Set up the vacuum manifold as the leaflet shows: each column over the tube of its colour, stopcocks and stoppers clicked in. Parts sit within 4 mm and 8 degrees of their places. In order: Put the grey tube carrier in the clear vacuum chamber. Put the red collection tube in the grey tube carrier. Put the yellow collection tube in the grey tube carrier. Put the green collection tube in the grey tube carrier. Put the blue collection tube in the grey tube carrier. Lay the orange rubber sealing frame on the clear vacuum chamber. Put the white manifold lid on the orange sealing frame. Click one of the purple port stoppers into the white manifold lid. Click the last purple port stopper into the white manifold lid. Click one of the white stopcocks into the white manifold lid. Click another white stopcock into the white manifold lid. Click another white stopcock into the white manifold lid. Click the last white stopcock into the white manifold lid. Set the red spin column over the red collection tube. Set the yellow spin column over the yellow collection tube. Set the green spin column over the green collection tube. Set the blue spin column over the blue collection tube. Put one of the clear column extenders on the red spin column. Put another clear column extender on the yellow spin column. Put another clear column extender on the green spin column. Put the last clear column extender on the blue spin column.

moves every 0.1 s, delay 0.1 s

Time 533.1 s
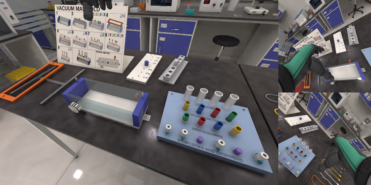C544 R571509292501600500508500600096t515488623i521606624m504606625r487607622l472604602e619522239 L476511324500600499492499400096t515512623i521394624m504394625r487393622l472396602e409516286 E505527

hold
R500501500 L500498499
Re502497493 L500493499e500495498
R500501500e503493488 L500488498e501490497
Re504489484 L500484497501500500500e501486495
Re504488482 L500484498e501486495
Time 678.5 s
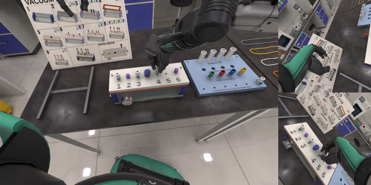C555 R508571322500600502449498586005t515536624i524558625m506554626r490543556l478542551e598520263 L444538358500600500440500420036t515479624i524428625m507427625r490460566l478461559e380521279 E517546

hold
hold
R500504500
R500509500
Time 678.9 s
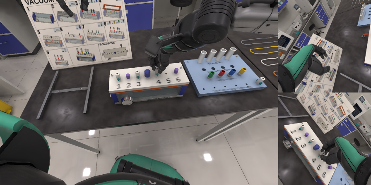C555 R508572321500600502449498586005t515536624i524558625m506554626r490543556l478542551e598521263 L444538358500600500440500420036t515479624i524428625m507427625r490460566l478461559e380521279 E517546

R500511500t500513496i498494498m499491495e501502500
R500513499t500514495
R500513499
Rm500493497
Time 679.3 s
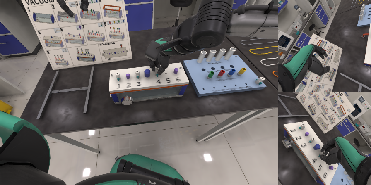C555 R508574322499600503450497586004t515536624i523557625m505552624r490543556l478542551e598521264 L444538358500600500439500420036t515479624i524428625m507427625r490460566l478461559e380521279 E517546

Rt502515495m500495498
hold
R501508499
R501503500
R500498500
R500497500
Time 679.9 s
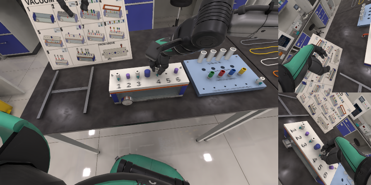C555 R508574322499600503449497586003t515536624i524558625m505551623r490543556l478542551e598521263 L444538358500600500440500420036t515479624i524428625m507427625r490460566l478461559e380521279 E517546

hold
Rt501509497i499495498m501497499
hold
Rt500507498i499496499m500497499
Rt500503499i499498499m499499499
R499500500t499500500i499500500m499500500
Rt500499500i500501500m500501500
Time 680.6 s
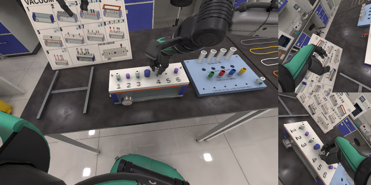C555 R508573322499600502449498586005t516535624i524559625m505552624r490543556l478542551e598521263 L444538358500600500440500420036t515479624i524428625m507427625r490460566l478461559e380521279 E517546

Rt500499500i500502500m500502500
Rt500498500i500503500m500503500
R500500499t500495500i500506500m500509500r500499502l500499501
Rt500494500m501513501r500497503l500500503
R500498500t500496500i500502500r500498506l500499504
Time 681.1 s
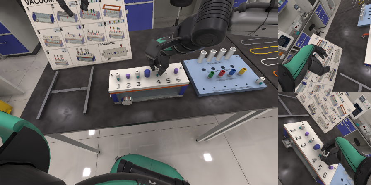C555 R508573322499600502449498586013t515532624i524563625m505556624r490542556l478542551e598521263 L444538358500600500440500420036t515479624i524428625m507427625r490460566l478461559e380521279 E517546

R501487500m501505501r500499504l501498506
R504477499r500500503
R520478499m500499500r500500502l500500502
R537488499m500499500r500500502l500500502e523499475
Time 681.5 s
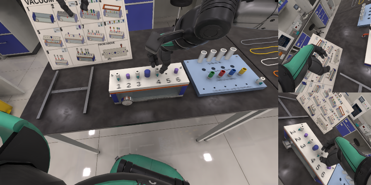C555 R509569321499600502450498586023t515528624i524565625m506566625r490540562l478540557e599519262 L444538358500600500440500420036t515479624i524428625m507427625r490460566l478461559e380521279 E517546

R552497500r500500502e528503467
R557502501499501500500r500500502e528506464
R558505501r500500502e526510463
R557506501499502500500e522510464
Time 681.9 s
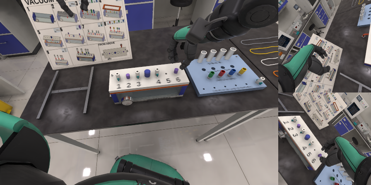C555 R524566322500600503450498586022t515528624i524565625m506565625r490540564l478540559e609520250 L444538358500600500440500420036t515479624i524428625m507427625r490460566l478461559e380521279 E517546

R557507500e519509464
R557507500
R557509500499501500500
R557510501499502500500
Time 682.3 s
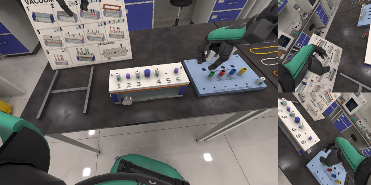C556 R550569322499600502451498587022t515528624i524565625m506565625r490540566l478540559e617524235 L444538358500600500440500420036t515479624i524428625m507427625r490460566l478461559e380521279 E517546

R556510501
R556510501499501499500
R556511500499502499500
R556512500e503503484
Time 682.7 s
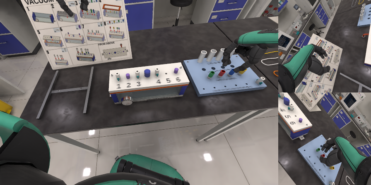C555 R573573323499600501453499588022t515528624i524565625m506565625r490540566l478540559e620528225 L444538358500600500440500420036t515479624i524428625m507427625r490460566l478461559e380521279 E517546

R556513500e502502488
R555514500500501500500
R552516500499501500500
R547517501
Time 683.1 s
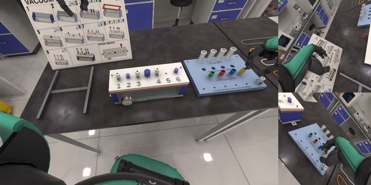C556 R596578323500600501455499589022t515528624i524565625m506565625r490540566l478540559e621530219 L444538358500600500440500420036t515479624i524428625m507427625r490460566l478461559e380521279 E517546

R532518501500501499500
R517519500
R506519499
R502518500500500500500
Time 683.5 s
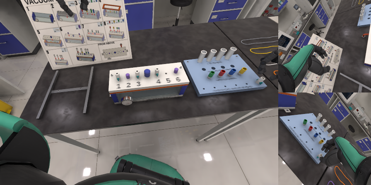C556 R610585323500600500456500590022t515528624i524565625m506565625r490540566l478540559e621532219 L444538358500600500440500420036t515479624i524428625m507427625r490460566l478461559e380521279 E517546

R500512500
hold
hold
hold
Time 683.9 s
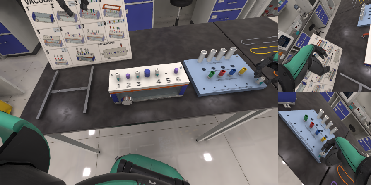C556 R611590323500600500456500590022t515528624i524565625m506565625r490540566l478540559e621533220 L444538358500600500440500420036t515479624i524428625m507427625r490460566l478461559e380521279 E517546

Rt500505500i500496500m500495500
hold
Rt500505500i500495500m500495500
Rt500504500i500495500m500495500
Rt500504500i500495500m500495500
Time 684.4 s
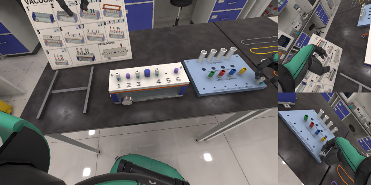C556 R611590323500600500456500590013t515533624i524561625m506560625r490540566l478540559e621533220 L444538358500600500440500420036t515479624i524428625m507427625r490460566l478461559e380521279 E517546

Rt499504500i500495500m500494500
Rt500501500i500499500m500499500
Rt500507498i499497499m500497498r500500499
Rt501513495i499495497m499495496r500500497l501500497
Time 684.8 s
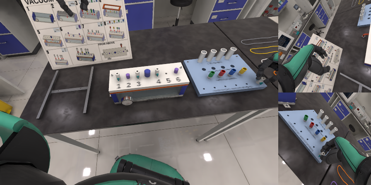C556 R611590323500600500456500590008t515534625i524557626m506556626r490540566l478540559e621533220 L444538358500600500440500420036t515479624i524428625m507427625r490460566l478461559e380521279 E517546

Rt501512496i499495498
R500496500t501512496i499494498m500494497r500500497
R500489500m500494498r500500497l501500498
R496481500i498493498l500500498
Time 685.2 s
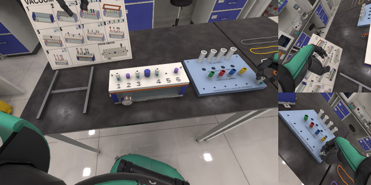C556 R611590323500600500456500590006t516536624i524557625m506556625r490540563l479540557e621533220 L444538358500600500440500420036t515479624i524428625m507427625r490460566l478461559e380521279 E517546

R488474500r500500497l500500498
R475471500t501512496m500493497r500500497l500500498e500490499
R463472500t501513496l500501498
R454474500r499501498l500501498
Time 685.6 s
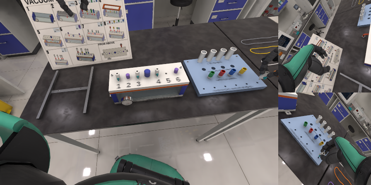C556 R606581323500600500456500590005t516536624i524557626m506556625r491540559l479540554e621531219 L444538358500600500440500420036t515479624i524428625m507427625r490460566l478461559e380521279 E517546

R450477500500500501500t501514495i499492497l500501498
R449480500t501516495m499492497r500501499
R448483500r500502499l500501499
R447484500i498492497m499492496e497490515
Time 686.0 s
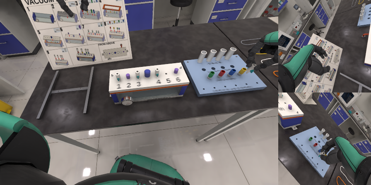C555 R589573323500600500456499590005t516536624i524557625m507556625r490540557l478541552e621529221 L444538358500600500440500420036t515479624i524428625m507427625r490460566l478461559e380521279 E517546

R447485500501500501500
R446486500
R446488500
R446489500
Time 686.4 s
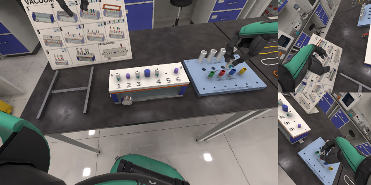C556 R565566323499600501456499590005t516536624i524556625m506555625r490542556l478542551e619525229 L444538358500600500440500420036t515479624i524428625m507427625r490460566l478461559e380521279 E517546

R446491500501500500500e488488529
R445493499e485485530
R445495499501500501500
R445498499
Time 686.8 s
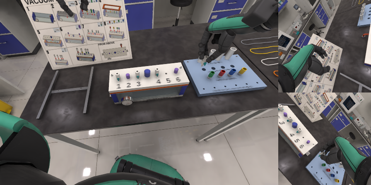C556 R546562323499600501456498590005t516536624i524556625m506555625r490542556l478542551e614520241 L444538358500600500440500420036t515479624i524428625m507427625r490460566l478461559e380521279 E517546

R446503500
R454509500
R468516500
R483516499e492502511
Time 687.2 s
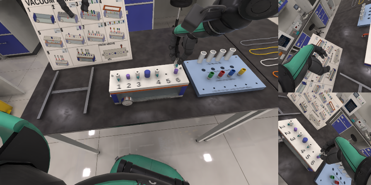C555 R522564323498600501456498590005t516536624i524556625m506555625r490542556l478542551e606518254 L444538358500600500440500420036t515479624i524428625m507427625r490460566l478461559e380521279 E517546

Re496498504
R499501500501500500500
R500499500
hold
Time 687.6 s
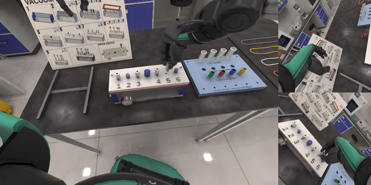C556 R517567322498600501456498590005t516536624i524556625m506555625r490542556l478542551e603518257 L444538358500600500440500420036t515479624i524428625m507427625r490460566l478461559e380521279 E517546

hold
R500502500500495501500
R500504500500491501500
R500506500500492501500
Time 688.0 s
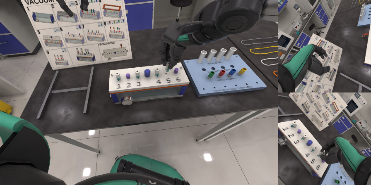C555 R517568322498600502454497589005t516536624i524556625m506555625r490542556l478542551e603518257 L444538358500600500440500420036t515479624i524428625m507427625r490460566l478461559e380521279 E517546

R500506500
R500508500
R500508500
hold
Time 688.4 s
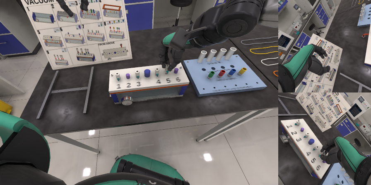C555 R517570322497600502448497585005t516536624i524556625m506555625r490542556l478542551e604521257 L444538358500600500440500420036t515479624i524428625m507427625r490460566l478461559e380521279 E517546

hold
R500500500
hold
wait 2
R500504499
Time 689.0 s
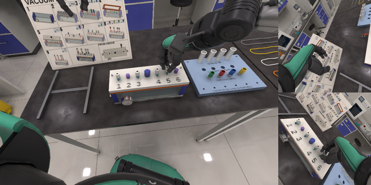C555 R517572322497600502448497585005t516536624i524556625m506555625r490542556l478542551e604521257 L444538358500600500440500420036t515479624i524428625m507427625r490460566l478461559e380521279 E517546

R500508499
R500512499499500499500
R500515499t500516494i498492497m500494498r500501499
R501515499
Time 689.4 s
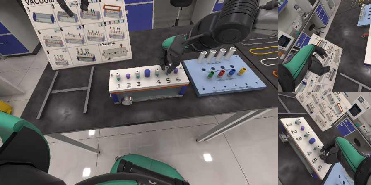C555 R517573323497600503448496585005t516536625i524556625m506555624r490542556l478542551e604522258 L444538358500600500439500420036t515479624i524428625m507427625r490460566l478461559e380521279 E517546

Rt501516494m500493498
hold
hold
R501505498
R501498498
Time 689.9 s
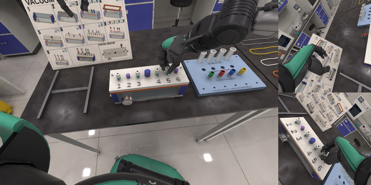C555 R517573323497600503448496585005t515535624i524555625m506554623r490543556l478542551e604522258 L444538358500600500439500420036t515479624i524428625m507427625r490460566l478461559e380521279 E517546

R501497499
R500498499
hold
hold
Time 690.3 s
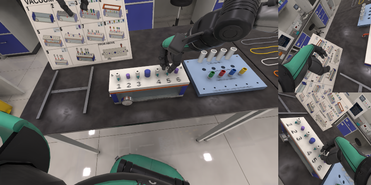C556 R517572322497600501448498585005t516536624i524556625m506555625r490543556l478542551e604522257 L444538358500600500440500420036t515479624i524428625m507427625r490460566l478461559e380521278 E517546

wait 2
R500499500t501512496i499494498m500494497
R500500500t500504499i500498499m500498499
Rt500499500i500501500m500501500
Rt500499500i500502500
Rt500499500i500502500m500502500
Rt500498500i500502500m500503500
Rt500495500i500506500m500508500r500499501l500499501
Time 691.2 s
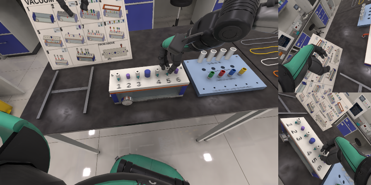C555 R517572322497600501448498585009t516533625i524558625m506557625r490543556l478542551e604522257 L444538358500600500440500420036t515479624i524428625m507427625r490460566l478461559e380521279 E517546

R500499499t500498500i499502500m500504500r500499502l500500502
R500488499t499495500i499506500m500507500r500498506l500499503
R503477500500501500500t499497500e501487496
R516477502500503500500i500504500l501498505
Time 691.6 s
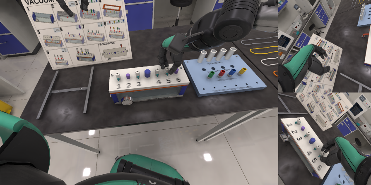C555 R517571322497600501448498585018t516530625i524563625m506563625r490541559l478541553e604521257 L444538358500600500440500420036t515479624i524428625m507427625r490460566l478461559e380521279 E517546

R531487504500505500500m500501500r500500502
R544498507500508500500r500500502l500500503
R551506508499510500500r500500502l500500502
R554510509499511499500r500500502
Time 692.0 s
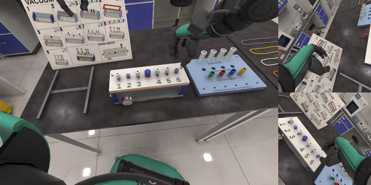C555 R528565324497600502454497589025t515527625i524567625m506567625r490541563l478539558e609519251 L444538358500600500440500420036t515479624i524428625m507427625r490460566l478461559e380521279 E517546

R554512509499512499500r500500502e515506475
R553514509500512499500r500500502l501500501e512504477
R552515508500512499500
R552518508499512498500
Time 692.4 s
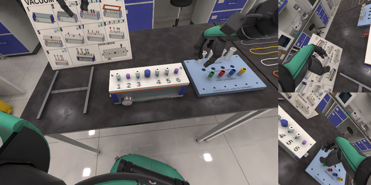C555 R549570328498600501469498595025t515527625i524567625m506567625r490540565l479539559e615523241 L444538358500600500440500420036t515479624i524428625m507427625r490460566l478461559e380521279 E517546

R551519508499511499500
R547522508500510499500
R540523506500508499500
R526523504500506499500
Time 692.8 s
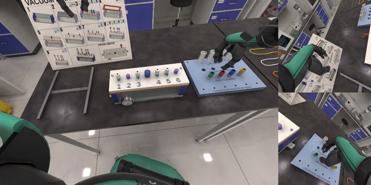C555 R570578331499600500484500599025t515527625i524567625m506567625r490541566l479539560e618527234 L444538358500600500440500420036t515479624i524428625m507427625r490460566l478461559e380521279 E517546

R512521502
R503521500
R500518500
R500512500e499500503
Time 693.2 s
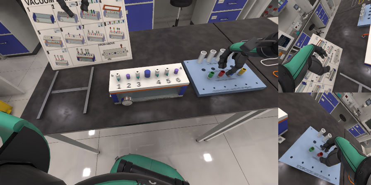C555 R577587333500600500489500599025t515527625i524567625m506567625r490541566l479539560e618530233 L444538358500600500440500420036t515479624i524428625m507427625r490460566l478461559e380521279 E517546

hold
R500500500
hold
hold
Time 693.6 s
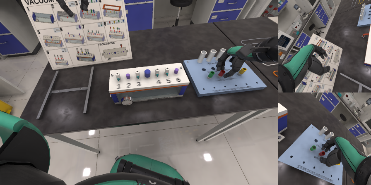C555 R577590333500600500490500599025t515527625i524567625m506567625r490541566l479539560e618530234 L444538358500600500440500420036t515479624i524428625m507427625r490460566l478461559e380521279 E517546

R499500499
hold
R499500499
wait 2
Rt500503500i500498500m500498500
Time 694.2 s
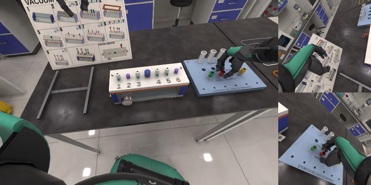C555 R576590332500600500490500599025t515527625i524567625m506567625r490541566l479539560e618530233 L444538358500600500440500420036t515479624i524428625m507427625r490460566l478461559e380521279 E517546

Rt500506500i500495500m500495500
Rm500495500
Rt500505500i500495500m500495500
Rt500505500i500495500m500495500
Rt500505500i500495500m500495500
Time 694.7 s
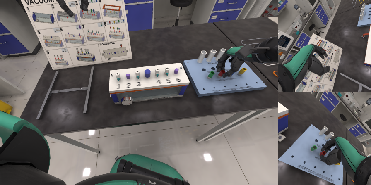C555 R576590332500600500490500599014t515533625i524562625m506561625r490541566l479539560e618530233 L444538358500600500440500420036t515479624i524428625m507427625r490460566l478461559e380521279 E517546

Rt500502500i500499500m500499500
Rt501506498i499498499m500498499r500500499l500500499
R500499499t501509497i499497499m500497498r500500497l500500497
R500493499i499496498
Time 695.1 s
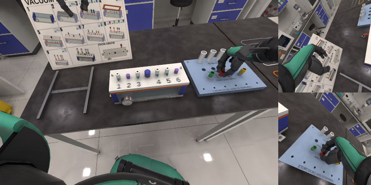C555 R576590332500600500490500599011t515534625i524560626m506559626r490541565l479539559e618530233 L444538358500600500440500420036t515479624i524428625m507427625r490460566l478461559e380521279 E517546

R499485500t501509497i499494498m500495498r500500497l500500497
R495476500r500500497
R488469499l501501498
R476464497r500500497l501501498
